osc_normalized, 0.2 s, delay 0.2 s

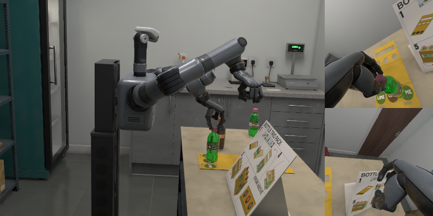R 540 -280 339, 0 0 -100, 73 -68 0, 12, tips 17 27 107, 26 66 109, 6 44 75, -13 40 67. L 418 -150 190, 0 0 -100, -95 -31 0, 19, tips 17 -30 123, 25 -66 124, 6 -66 124, -13 -42 57. Base. Camera 251 -1788 663, -5 97 -24, 100 6 4

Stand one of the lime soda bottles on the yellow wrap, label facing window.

[0.000, 0.000, 0.000, 0.000, 0.000, 0.000, 0.75, 0.000, 0.000, 0.000, 0.000, 0.000, 0.000, 0.000, 0.000, 0.000, 0.000, 0.000, 0.000, -0.019, -0.019, -0.012, 0.000, 0.000, 0.000, 0.92, 0.000, 0.000, 0.000, 0.000, 0.000, 0.000, 0.000, 0.000, 0.000, 0.000, 0.000, 0.000, 0.000, 0.000, 0.000]
